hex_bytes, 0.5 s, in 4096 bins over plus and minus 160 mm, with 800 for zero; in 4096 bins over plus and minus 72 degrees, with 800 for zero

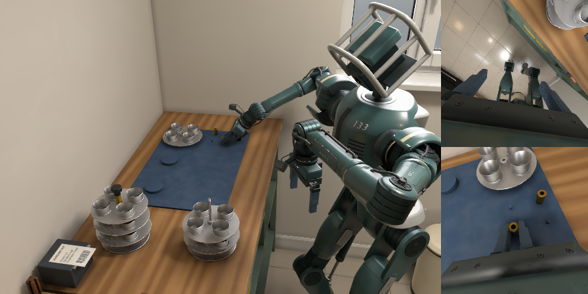R -16 992 1737, -67 72 18, 25 -1 97, 17. L 207 786 1037, 0 100 0, -30 0 95, 110. Base. Camera 1021, -2 51 86, 100 4 0

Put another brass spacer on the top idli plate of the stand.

8EF7C97148028027FBFFF800800800800800800000800800800
